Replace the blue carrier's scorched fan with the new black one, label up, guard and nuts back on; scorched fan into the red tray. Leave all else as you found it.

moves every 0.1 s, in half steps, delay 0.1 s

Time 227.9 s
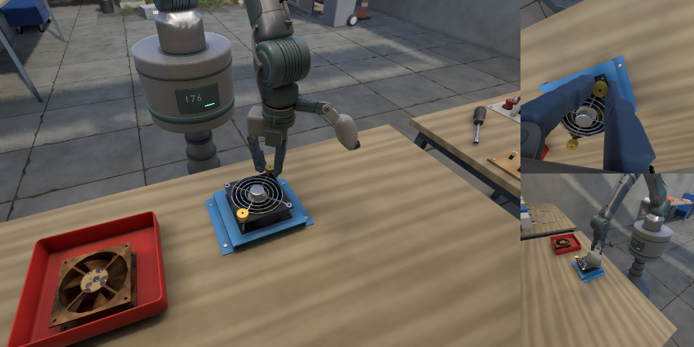C543 R511613365500600501594500466022e477479422

R492496494499614501500
R490496495499616501500
R489496497499616501500
R489498499501614501500
R487498501501614501500
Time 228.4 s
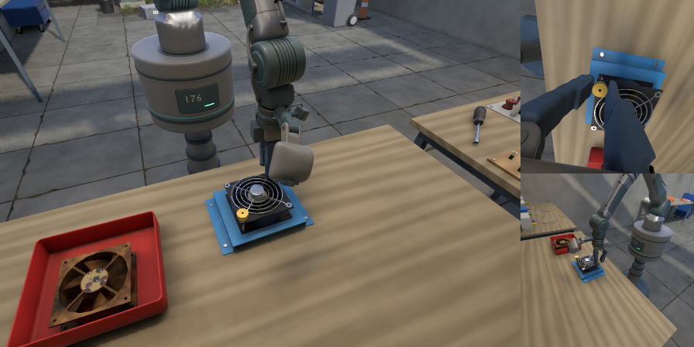C543 R508612363500600500516500401023e476479421

R489498502501614501500
R491498505500608500500
R493498504500568500500
R496498504501524501500
hold
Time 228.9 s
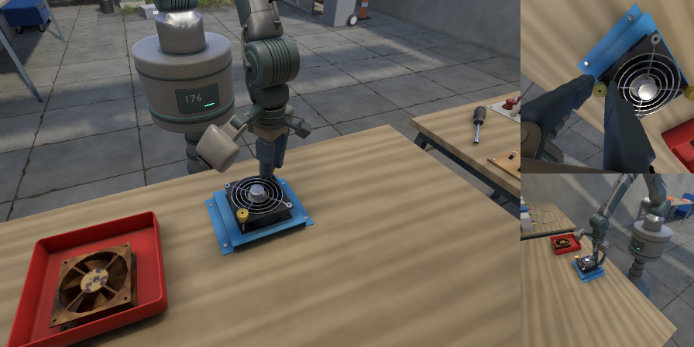C543 R506612364500600500439500421022e474478421

R499498501
R499498501500502500540
R499498501500502500540
R499498501500502500540
R499498501500500500540
R499496501500500500522
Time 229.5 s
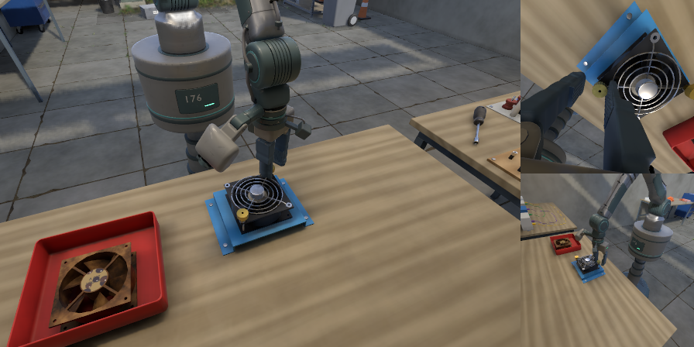C543 R506613364500600500438500422048e475479421

hold
hold
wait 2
R497496500
R496494498
R496480498
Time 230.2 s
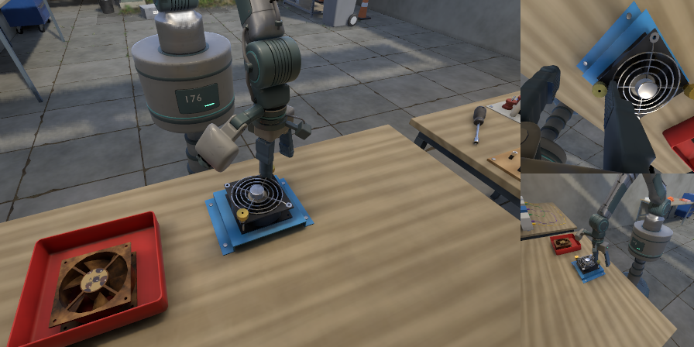C543 R506612364500600500438500422070e474478421

R497462500
R499444501
R497436505
R489434521
R479438540
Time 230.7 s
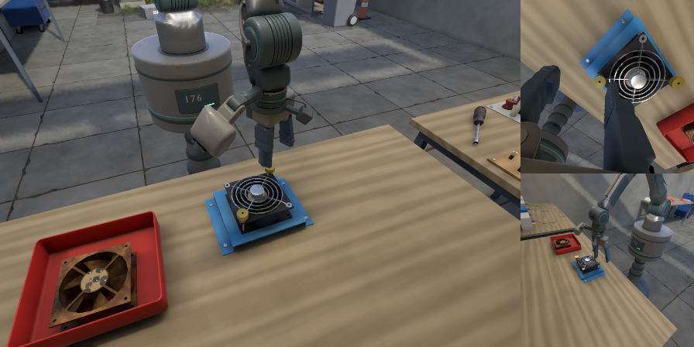C543 R506602364500600500438500422070e472473425

R473446554
R468454560
R470464556
R472470549
R478476541
